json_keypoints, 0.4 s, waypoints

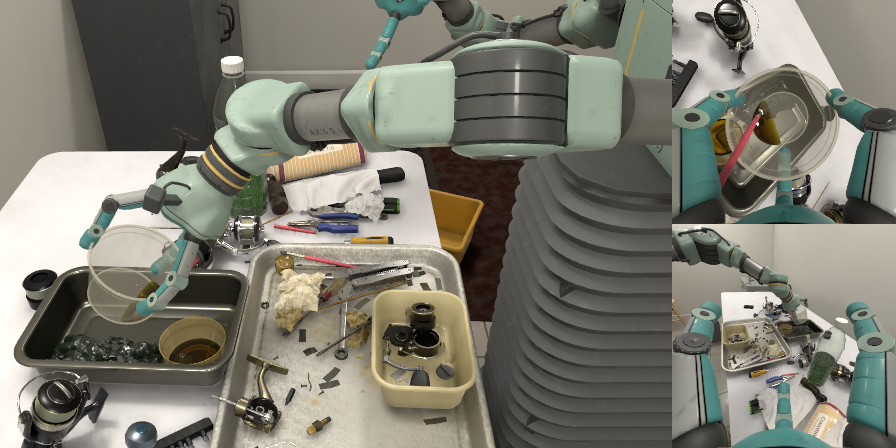R 464 -180 309, 43 90 -7, 81 -42 -41, 142, tips 0 -82 147, 71 41 147, -71 41 147. L 766 233 141, 68 25 -69, 72 -9 69, 100, tips 0 60 147, 50 -28 146, -50 -28 147. Camera 525 812 625, 0 -81 -59, -100 0 0
{"right": {"points": [413.0, -287.7, 317.2, 398.8, -145.7, 342.1, 530.1, -213.4, 275.5], "thumb": [0.0, -81.8, 146.7], "index": [70.7, 40.8, 146.7], "middle": [-70.7, 40.8, 146.7]}, "left": {"points": [683.6, 203.4, 223.4, 809.1, 227.7, 182.5, 722.4, 238.5, 99.9], "thumb": [0.0, 59.9, 146.8], "index": [49.5, -28.3, 146.4], "middle": [-50.1, -28.2, 146.6]}}

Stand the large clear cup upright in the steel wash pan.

{"right": {"points": [412.8, -286.7, 317.6, 398.5, -144.7, 342.4, 529.9, -212.5, 275.9]}, "left": {"points": [691.6, 206.7, 230.8, 806.8, 199.5, 168.5, 727.9, 236.7, 108.4], "thumb": [0.0, 52.3, 147.3], "index": [36.3, -21.7, 146.0], "middle": [-35.7, -21.8, 145.7]}}
